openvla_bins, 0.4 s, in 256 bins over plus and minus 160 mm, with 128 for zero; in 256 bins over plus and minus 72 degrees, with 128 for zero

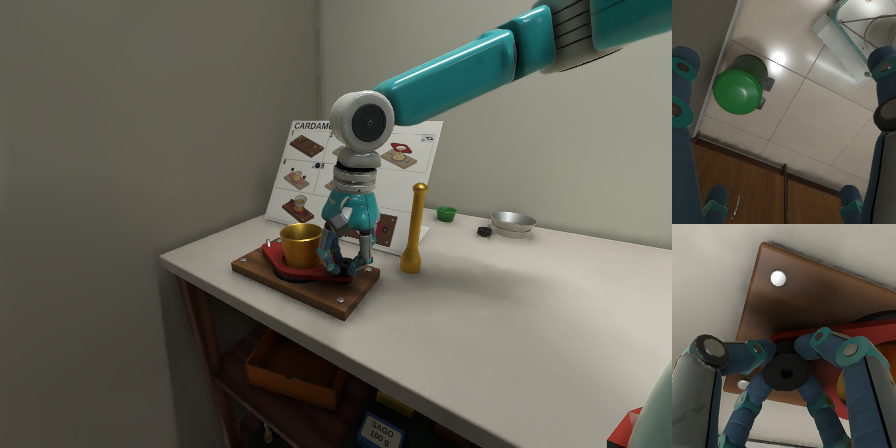R 17 64 405, -6 91 42, -53 -38 76, 23, tips 0 -16 121, 19 0 123, 0 21 123, -19 0 122. L -422 -14 -99, -1 92 39, 77 -24 59, 126, tips 0 73 123, 73 0 123, 0 -73 123, -73 0 123. Base. Head -40 23. Camera 269, 0 -92 -39

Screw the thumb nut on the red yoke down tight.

128 128 128 122 205 163 18 128 128 128 127 129 127 128 128 128 127 129 129 128 128 128 128 128 128 255 128 128 128 128 128 128 128 128 128 128 128 128 128 128 128 128 128
